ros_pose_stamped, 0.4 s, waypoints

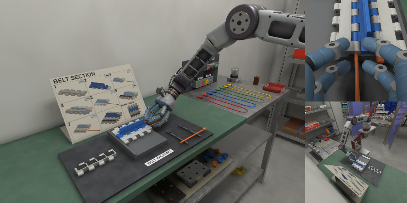R 485 -645 63, 79 15 -59, 18 -98 0, 16, tips 18 -16 147, 18 16 147, -18 16 146, -18 -16 146. Base. Camera 841 39 490, -44 -81 -39, -87 49 -3
pose: {position: {x: 0.4848, y: -0.6448, z: 0.0634}, orientation: {x: -0.889, y: -0.081, z: -0.449, w: 0.041}}
gripper: {position: 0.0156}
thumb: {thumb_x: 0.0184, thumb_y: -0.0156, thumb_z: 0.1466}
index: {index_x: 0.0184, index_y: 0.0159, index_z: 0.1466}
middle: {middle_x: -0.0184, middle_y: 0.0164, middle_z: 0.1464}
ring: {ring_x: -0.0184, ring_y: -0.0163, ring_z: 0.1463}
base: {forward: 0.0000, left: 0.0000, turn_left: 0.000}

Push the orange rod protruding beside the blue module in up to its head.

pose: {position: {x: 0.4187, y: -0.6568, z: 0.0764}, orientation: {x: -0.889, y: -0.081, z: -0.449, w: 0.041}}
gripper: {position: 0.0053}
thumb: {thumb_x: 0.0184, thumb_y: -0.0106, thumb_z: 0.1466}
index: {index_x: 0.0184, index_y: 0.0110, index_z: 0.1466}
middle: {middle_x: -0.0184, middle_y: 0.0114, middle_z: 0.1464}
ring: {ring_x: -0.0184, ring_y: -0.0123, ring_z: 0.1463}
